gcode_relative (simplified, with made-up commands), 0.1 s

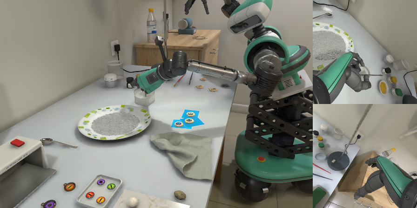R 521 28 323, 0 0 -100, 100 0 0, 96, tips 15 -12 123, 21 106 124, 4 106 125, -13 107 122, -28 104 102. L 602 591 102, 47 -77 -42, -70 -62 34, 17, tips 17 -25 106, 18 -69 108, 6 -43 74, -10 -40 64, -22 -39 59. Camera 210 1420 414, 35 -84 -42, -93 -37 -3

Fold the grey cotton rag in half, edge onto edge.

T2 G91 G1 X-1.2 Y1.8 Z0.2 A0.0 B0.0 C0.0 S17.2
